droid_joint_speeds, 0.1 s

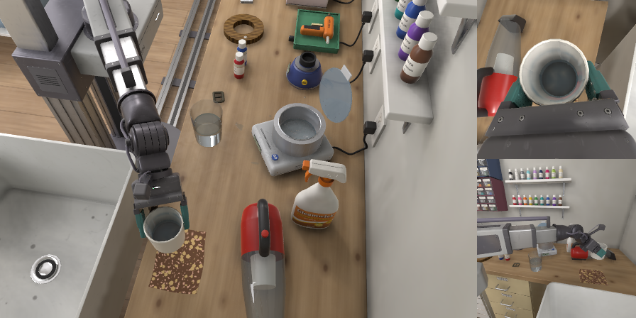R joints 59 68 68 -12 -39 -164, 377 -594 198, 29 -74 -61, -93 -36 0, 77. Torso joints 620. Camera 574 -878 944, -8 53 -84, 99 16 0

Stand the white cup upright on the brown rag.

[0.00, 0.003, 0.003, 0.01, -0.04, -0.01, 0.24, -0.107]
